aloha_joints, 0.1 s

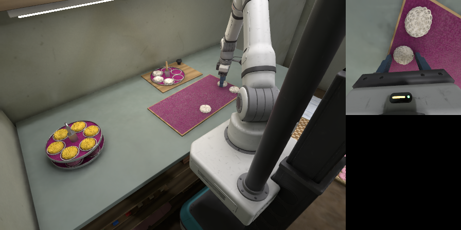R joints 38 40 110 0 30 -69, 455 -313 830, 0 -1 -100, -52 85 -1, 66. Torso joints 500. Base. Camera -183 499 1469, 61 -42 -67, -60 -80 -4
[0.669, 0.690, 1.925, -0.003, 0.520, -1.213, 0.60, 0.500, 0.000, 0.000, 0.000]

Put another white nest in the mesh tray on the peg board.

[0.668, 0.698, 1.925, -0.003, 0.511, -1.212, 0.57, 0.500, 0.000, 0.000, 0.000]
